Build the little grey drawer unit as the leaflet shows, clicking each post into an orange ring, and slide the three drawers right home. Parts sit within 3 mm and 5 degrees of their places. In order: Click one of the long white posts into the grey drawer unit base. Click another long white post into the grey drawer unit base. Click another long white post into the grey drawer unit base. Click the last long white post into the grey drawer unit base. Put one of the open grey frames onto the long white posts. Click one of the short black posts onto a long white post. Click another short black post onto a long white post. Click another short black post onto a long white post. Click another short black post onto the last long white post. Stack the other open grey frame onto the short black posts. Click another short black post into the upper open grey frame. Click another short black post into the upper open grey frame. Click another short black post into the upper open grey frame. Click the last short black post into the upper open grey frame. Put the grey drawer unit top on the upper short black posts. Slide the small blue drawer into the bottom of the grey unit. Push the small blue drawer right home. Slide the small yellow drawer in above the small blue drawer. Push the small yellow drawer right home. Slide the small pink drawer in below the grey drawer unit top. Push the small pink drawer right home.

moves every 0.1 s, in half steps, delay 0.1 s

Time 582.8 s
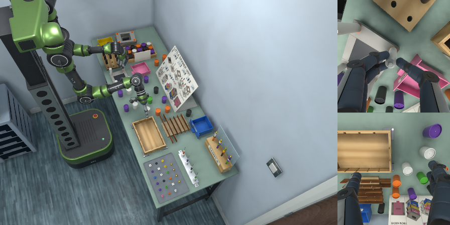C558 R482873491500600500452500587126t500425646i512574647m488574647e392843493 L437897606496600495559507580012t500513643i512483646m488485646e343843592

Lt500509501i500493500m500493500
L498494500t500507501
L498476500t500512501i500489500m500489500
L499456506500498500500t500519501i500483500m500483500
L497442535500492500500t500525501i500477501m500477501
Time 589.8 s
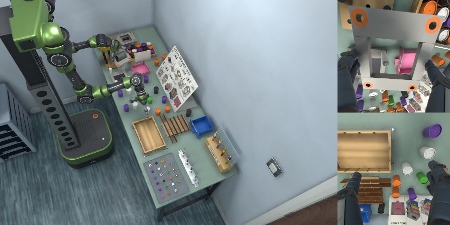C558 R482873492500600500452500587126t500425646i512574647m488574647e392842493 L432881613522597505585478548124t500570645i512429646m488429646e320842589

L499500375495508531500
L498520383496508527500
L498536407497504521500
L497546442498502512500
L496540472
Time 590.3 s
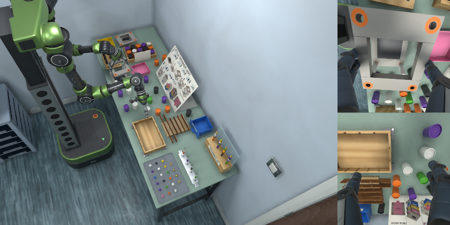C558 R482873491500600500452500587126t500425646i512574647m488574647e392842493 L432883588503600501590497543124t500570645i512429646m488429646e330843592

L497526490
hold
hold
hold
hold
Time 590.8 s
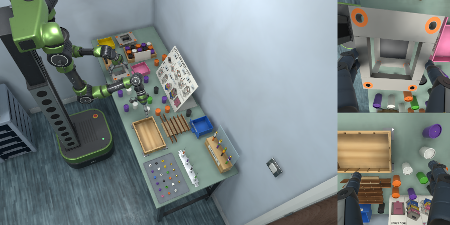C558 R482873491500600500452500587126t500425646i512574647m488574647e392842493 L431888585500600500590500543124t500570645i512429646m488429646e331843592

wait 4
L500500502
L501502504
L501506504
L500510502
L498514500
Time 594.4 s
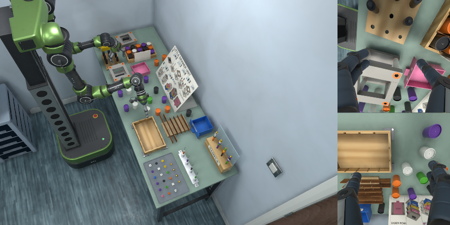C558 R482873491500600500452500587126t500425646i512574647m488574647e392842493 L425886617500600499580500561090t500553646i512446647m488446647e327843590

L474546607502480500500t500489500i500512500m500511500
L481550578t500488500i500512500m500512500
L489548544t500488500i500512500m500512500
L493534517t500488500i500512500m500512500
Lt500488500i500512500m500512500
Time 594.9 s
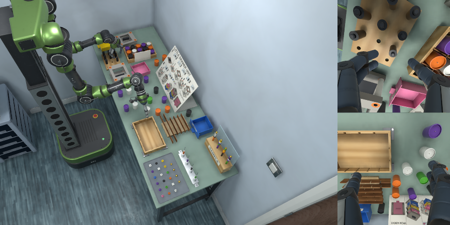C558 R482873492500600500452500587126t500425646i512574647m488574647e392842493 L421895634500600500573500569054t500535646i512464647m488464647e329843589

L498506500t500488500i500512500m500512500
Lt500494500i500510500m500511500
Lt500495500i500505500m500506500
Lt500495499i500503499m500503499
Lt500498500i500502500m500502500
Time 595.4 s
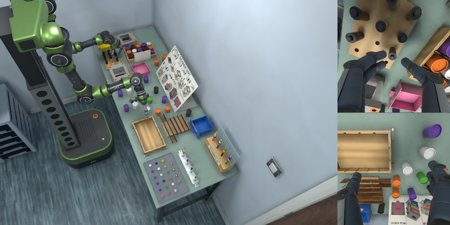C558 R482873491500600500452500587126t500425646i512574647m488574647e392842493 L421897635500600500573500569028t500523646i512478647m488478647e329843589

hold
hold
Lm500501500
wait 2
L498514498500498500500
L497528496
L497538496
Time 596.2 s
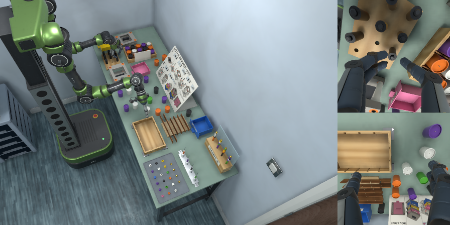C558 R482873491500600500452500587126t500425646i512574647m488574647e392842493 L421898635500600500572500569024t500521646i512480647m488480647e329843589

L500538498t500495500i500504500m500505500
L500528498t500494500i500505500m500506500
L500516500t500494500i500505500
L498506500t500494500i500505500m500506500
Lt500499500i500505500m500506500
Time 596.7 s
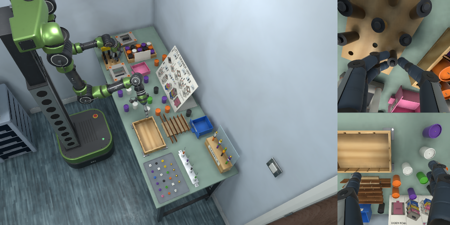C558 R482873491500600500452500587126t500425646i512574647m488574647e392842493 L421904634500600500572500569015t500516646i512484647m488485647e329843589

Lt500496498i500503499m500503499
Lt500488494i500509496m500509496
L498502500t500480490i500514494m500514493
Lt500482491i500513494m500513494
Lt500483492
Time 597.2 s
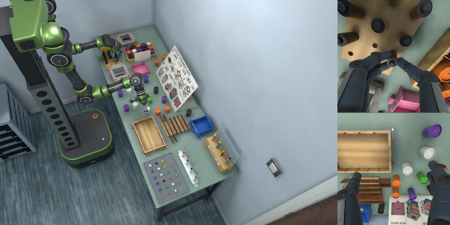C558 R482873491500600500452500587126t500425646i512574647m488574647e392842493 L421904634500600500572500569009t500513645i512486646m488487646e329843589

L498496498t500484493i500514495
L498476498
L497452496
L500418488
L502396471
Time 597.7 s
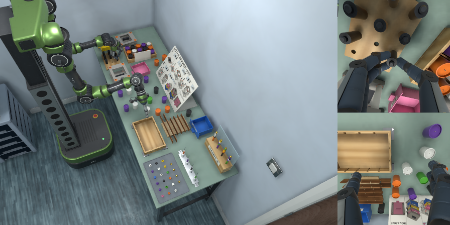C558 R482873491500600500452500587126t500425646i512574647m488574647e392842493 L421901634500600500572500569009t500513644i512486647m488487646e328843589

L504392445
L506402418t500483493i500515494m500514494
L506422396t500481491i500516492m500515493
L508444379498500500500
L508462369
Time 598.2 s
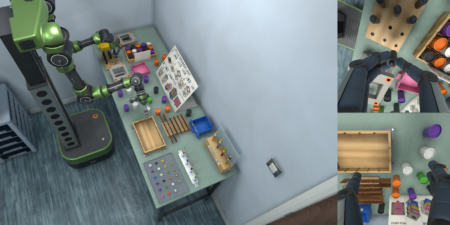C558 R482873491500600500452500587126t500425646i512574647m488574647e392842493 L423881620500600501572499569009t500513644i512486646m488488646e327843590

L509474363i500516493
L509478363
L509480363
L509482361
L509484361
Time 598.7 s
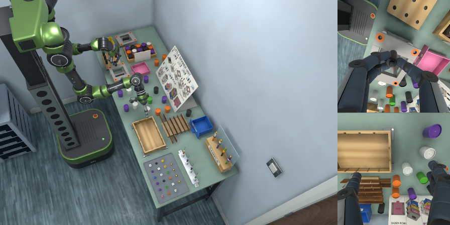C558 R482873491500600500452500587126t500425646i512574647m488574647e392842493 L425875592500600501572499569009t500513644i512486646m488488646e329843592

L509486363
L509492371
L507506402
L503518437
L499520470
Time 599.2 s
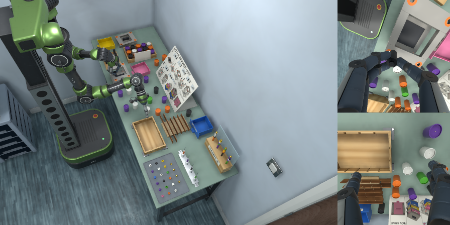C558 R482873491500600500452500587126t500425646i512574647m488574647e392842493 L428874567500600501572500569009t500513644i512486646m488488646e339843589

hold
L497504496
hold
Lt500482492m500515493
hold
L498502500498500502500
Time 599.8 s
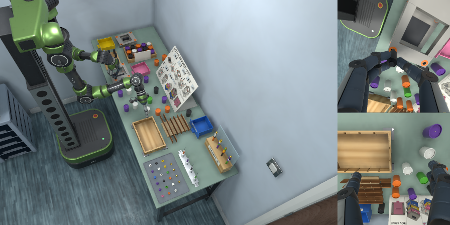C558 R482873491500600500452500587126t500425646i512574647m488574647e392842493 L428876564500600500572500569009t500513644i512486646m488488646e340843588

L498508502495500505500
L500516502493500507500
L500520502
L498522502
L498522502
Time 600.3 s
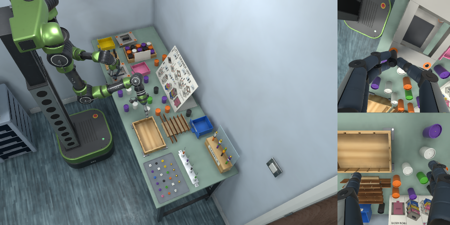C558 R482873491500600500452500587126t500425646i512574647m488574647e392842493 L428879564497600497572505569009t500513644i512486646m488488646e341843588

L496524501
L496526501
L498524500
L496530501
L496532501t500481491i500515494m500515494
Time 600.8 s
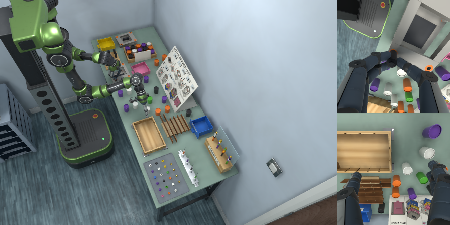C558 R482873491500600500452500587126t500425646i512574647m488574647e392842493 L428882564497600497572504569008t500512644i512486645m488488646e340843589

hold
hold
hold
L496512501t500487495i500512497m500512496
L498500500t500496499i500504499m500504499
L498498500t500501500i500499500m500499500
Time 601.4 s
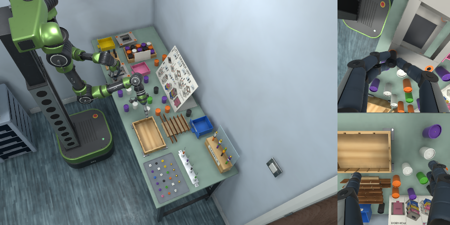C558 R482873491500600500452500587126t500425646i512574647m488574647e392842493 L428882565497600496572505569008t500511643i512485645m488487646e340843589

Lt500502500i500498500m500498500
Lt500503500i500498500m500497500
Lt500504500i500497500m500496500
Lt500508501i500494500m500492500
L498494500t500508501i500494500m500493500
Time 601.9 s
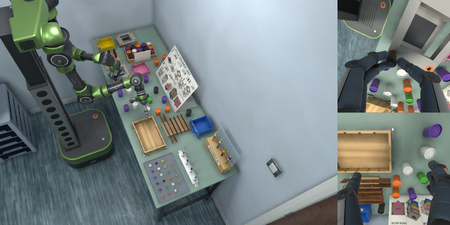C558 R482873491500600500452500587126t500425646i512574647m488574647e392842493 L428882565496600497572505569017t500516644i512481646m488483646e340843589

L498472500i500497501m500495501
L497450505t500501501i500502501m500501501
L483440533t500497500i500503500m500503500
L468448566502500500500t500499501i500502500m500503500
L452476598t500495499i500505499m500505499
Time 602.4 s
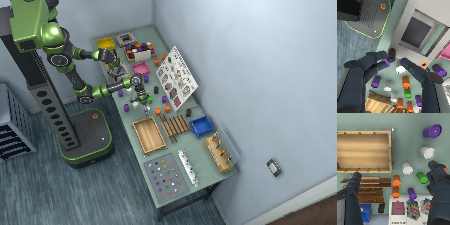C558 R482873491500600500452500587126t500425646i512574647m488574647e392842493 L428876566497600497572505569026t500521645i512478647m488479647e341843588

L445506616504500497500t500488496i500511497m500510497
L440532624t500501500i500501500m500499500
L440544624t500505502i500497501
L440548624
L440550624504500497500
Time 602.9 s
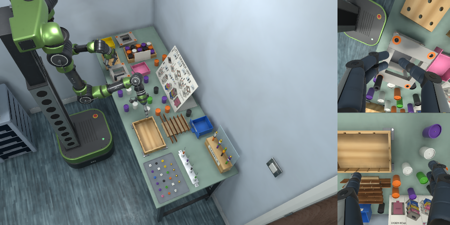C558 R482873491500600500452500587126t500425646i512574647m488574647e392842493 L416878591497600498572503569021t500519645i512482646m488481646e324843593

L440552624
L440552622506500497500
L439554620
L444556614
L457556588
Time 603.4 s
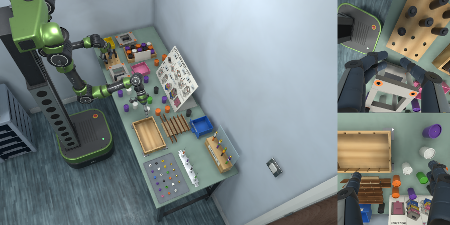C558 R482873491500600500452500587126t500425646i512574647m488574647e392842493 L404889616499600499572502569023t500521646i512480646m488480646e309840587

L472550557
L484536529
hold
hold
hold
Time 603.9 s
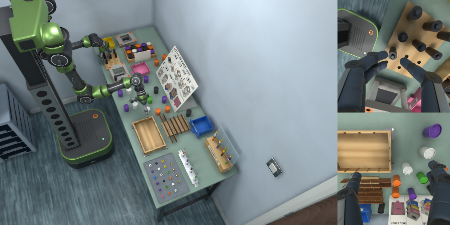C558 R482873491500600500452500587126t500425646i512574647m488574647e392842493 L400897626499600500572501569024t500521646i512480646m488480646e308839580

hold
L500514500
L500528500500500498500
L500538498
L500538498t500495500i500504500m500503500
L498528498m500504500
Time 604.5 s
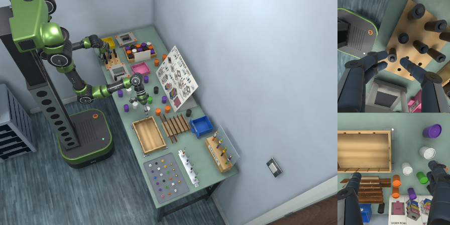C558 R482873491500600500452500587126t500425646i512574647m488574647e392842493 L400900626499600500572500569024t500521646i512480646m488480646e308839580

L498518500t500494500i500505500m500504500
Lt500494500i500505500m500504500
Lt500494500i500505500m500504500
Lt500500499i500499500m500504500
Lt500495497i500504498m500503499
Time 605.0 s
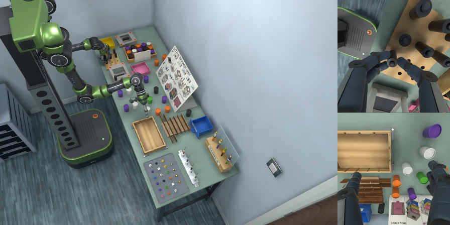C558 R482873491500600500452500587126t500425646i512574647m488574647e392842493 L400904626500600500572500569012t500514646i512485647m488484647e308839580

Lt500487494i500510496m500508497
Lt500484493i500512496m500510496
Li500512496m500510496
L498496498
L498476498
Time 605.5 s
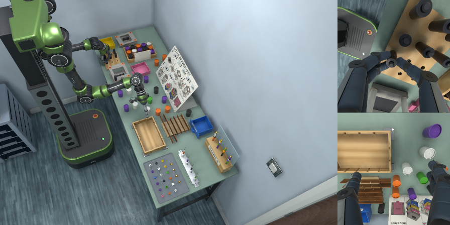C558 R482873491500600500452500587126t500425646i512574647m488574647e392842493 L400905626500600500572500569010t500512645i512485646m488486646e308839580

L500450498
L509418491
L521396479
L540390459
L558400441t500486494i500513495m500511495
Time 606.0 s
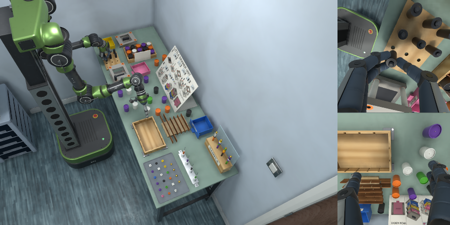C558 R482873491500600500452500587126t500425646i512574647m488574647e392842493 L401894624500600500572500569010t500512645i512485646m488486646e308839581

L575422424t500484493i500515494m500513494
L586444412500500498500t500482492i500516493m500514494
L593462405t500481491i500517493m500515494
L594474401t500487494i500512495m500511496
L596478398t500488495m500510496
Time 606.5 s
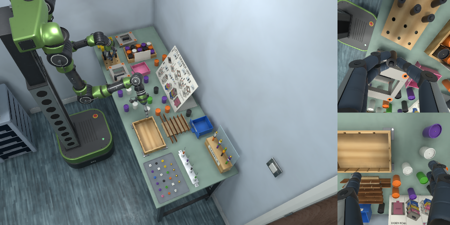C558 R482873492500600500452500587126t500425646i512574647m488574647e392842493 L417878610500600501572499569009t500512644i512486646m488486646e320842590

L598480398
L598480400
L598482400
L596484400
L589490408
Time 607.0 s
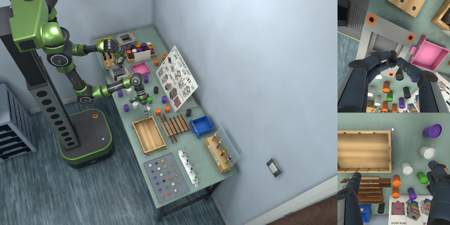C558 R482873491500600500452500587126t500425646i512574647m488574647e392842493 L437875589500600501572499569009t500512645i512486646m488486646e342843590

L568504429
L544518455
L521518477
hold
hold
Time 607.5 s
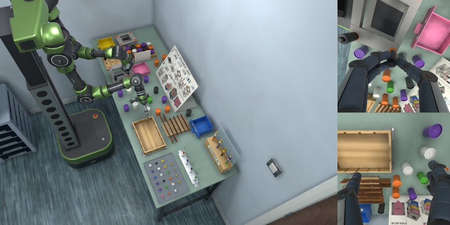C558 R482873491500600500452499587126t500425646i512574647m488574647e392842493 L451876576500600501572499569009t500512645i512486646m488486646e357840585

hold
hold
L498508502498500502500
L499516504497500505500
L499522504
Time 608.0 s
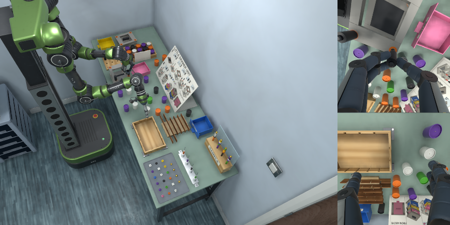C558 R482873491500600500452500587126t500425646i512574647m488574647e392842493 L451877575500600500572500569009t500512645i512486646m488486646e357840585

L499522504499500504500
L498522502
L498522502
L498524500
L498524500
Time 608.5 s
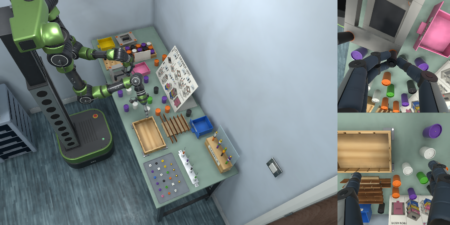C558 R482873491500600500452500587126t500425646i512574647m488574647e392842493 L451881576497600499572503569009t500512645i512486646m488486646e358840585

L496528501t500487495i500513495m500511496
L496532501t500485494i500514495m500513495
L496530503t500482491i500515495
L496530501t500481491m500514495
Li500516494
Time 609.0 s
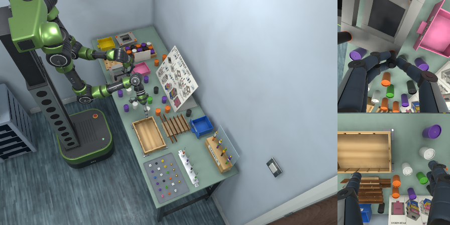C558 R482873491500600500452500587126t500425646i512574647m488574647e392842493 L452883576498600499572502569008t500511643i512485645m488486645e358840585

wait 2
L496514501t500491496i500508498m500507498
L496502501t500501500i500501500m500501500
L498500500t500501500i500499500m500499500
L498500500t500502500i500498500m500497500
Lt500503500i500497500m500496500
L496498501t500508501i500494501m500493501
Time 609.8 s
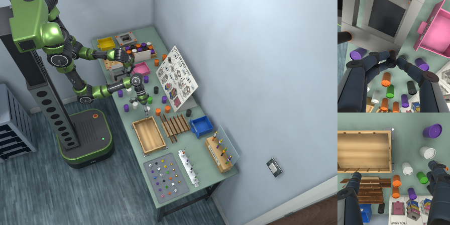C558 R482873491500600500452500587126t500425646i512574647m488574647e392843493 L452883576497600499572503569011t500513644i512484645m488485645e358840585

R496498501 Lt500509501i500493501m500492501
L496492501t500507501i500495501m500496501
L498474500t500504501i500499501
L493454507t500499501i500503500m500503500
L470450531500496498500t500496499i500504499m500503499
